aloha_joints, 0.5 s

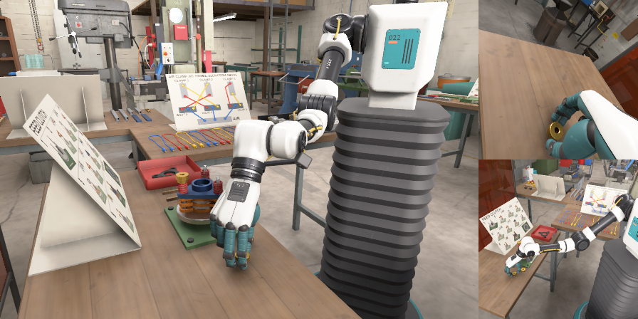R joints 47 1 49 3 -58 -5, 681 -234 17, 0 0 -100, 100 6 0, 28, tips 15 25 124, 24 69 125, 6 68 125, -10 41 66, -21 39 60. Torso joints 397. Base. Camera 1135 -44 373, -87 -38 -33, -40 92 1
[0.813, 0.018, 0.859, 0.061, -1.015, -0.079, 0.30, 0.015, 0.025, 0.124, 0.024, 0.069, 0.125, 0.006, 0.068, 0.125, -0.010, 0.041, 0.066, -0.021, 0.039, 0.060, 0.397, 0.000, 0.000, 0.000]

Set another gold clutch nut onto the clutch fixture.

[0.813, 0.018, 0.859, 0.061, -1.015, -0.079, 0.08, 0.015, 0.031, 0.124, 0.023, 0.063, 0.125, 0.006, 0.064, 0.125, -0.010, 0.041, 0.066, -0.021, 0.039, 0.060, 0.397, 0.000, 0.000, -0.001]
